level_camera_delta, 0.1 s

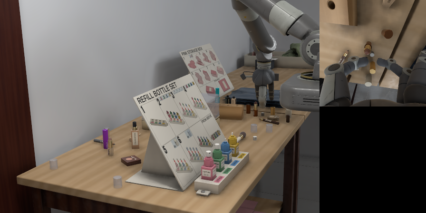R 450 500 1997, 0 100 1, 29 -1 96, 20, tips 0 -23 158, 30 125 157, 0 21 160, -30 125 157. Base. Camera 543, -1 24 97, 100 3 0

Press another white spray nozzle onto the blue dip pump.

R500500500500500500499t500500500i500500500m500500500r500500500 B500500500
